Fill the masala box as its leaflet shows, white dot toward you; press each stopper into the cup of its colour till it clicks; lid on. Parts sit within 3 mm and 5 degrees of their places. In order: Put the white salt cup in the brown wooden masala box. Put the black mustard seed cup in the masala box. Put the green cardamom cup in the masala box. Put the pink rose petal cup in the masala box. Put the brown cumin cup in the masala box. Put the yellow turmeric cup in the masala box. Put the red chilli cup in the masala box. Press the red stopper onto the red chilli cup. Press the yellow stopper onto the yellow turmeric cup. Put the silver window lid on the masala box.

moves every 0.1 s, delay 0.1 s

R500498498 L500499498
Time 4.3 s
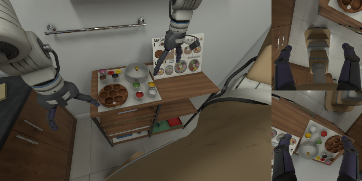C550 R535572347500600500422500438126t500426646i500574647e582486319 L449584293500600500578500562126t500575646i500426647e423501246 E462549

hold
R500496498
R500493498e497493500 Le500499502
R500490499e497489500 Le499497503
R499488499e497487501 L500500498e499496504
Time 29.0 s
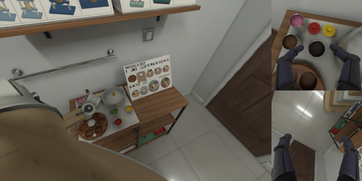C549 R624572237500600500416500554126t500426646i500574647e611484185 L417668365460578548577500563066t500542646i500459646e411602281 E533549

L499515499
L499520499
L500517499
L500510499
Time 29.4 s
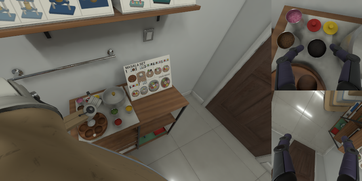C549 R624572237500600500416500554126t500426646i500574647e611484185 L416676365460578548577500563066t500542646i500459646e415604282 E533549

L499505498
hold
hold
Lt500495500i500505500
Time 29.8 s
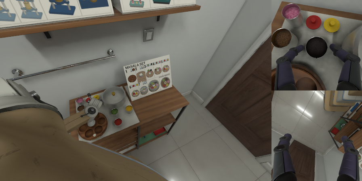C549 R624572237500600500416500554126t500426646i500574647e611484185 L416678365460578548577500563066t500542646i500459646e416604281 E533549

L500499500
Lt500495500i500505500
Lt500495500i500505500
Lt500495500i500505500
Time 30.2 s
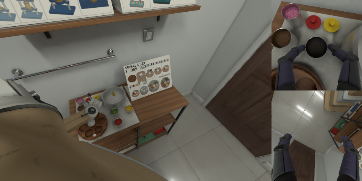C549 R624572237500600500416500554126t500426646i500574647e611484185 L416678365460578548577500563055t500536646i500464647e416604281 E533549

Lt500495500i500505500
Lt500495500i500501500
Lt500496499i500507499
Lt500491498i500515497
Lt500487497i500522495
Lt500487497
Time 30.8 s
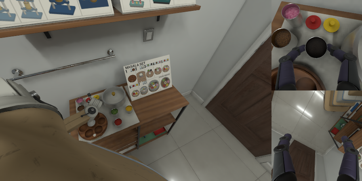C549 R624572237500600500416500554126t500426646i500574647e611484185 L416678365460578548577500563048t500532646i500467647e416604281 E533549

Lt500485497i500521495
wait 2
L499494499
L499488499
L500479498e488495500
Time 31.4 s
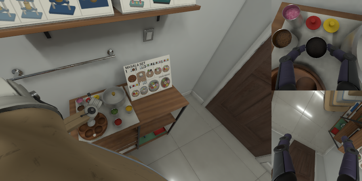C549 R624572237500600500416500554126t500426646i500574647e611484185 L416676365460578549577500563048t500532646i500467647e415604281 E533549

L501471495500501500500e482492499
L504466486500504500500
L508468475500507500500
L512478465500510500500
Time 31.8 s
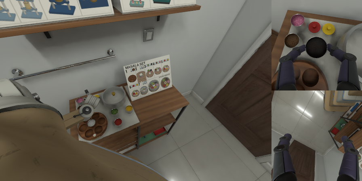C549 R624572237500600500416500554126t500426646i500574647e611484185 L419663359463578551581500559048t500532646i500467647e405599278 E533549

L514491460500512501500e472480498
L513499461500512501500e479484501
L511504467500510500500e489492498
L507506479500506500500
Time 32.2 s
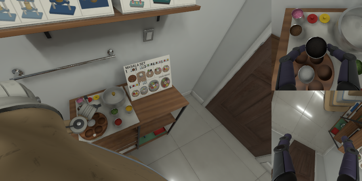C549 R624572237500600500416500554126t500426646i500574647e611484185 L425661344472578557590500544048t500532646i500467647e396592276 E533549

L503506489500503500500
L501504495
L500501498
hold
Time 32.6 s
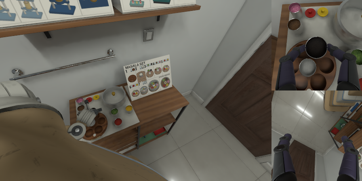C549 R624572237500600500416500554126t500426646i500574647e611484185 L426663341474578557591500542048t500532646i500467647e396592275 E533549

hold
L500504500
L500511500
L499516500
L499519498
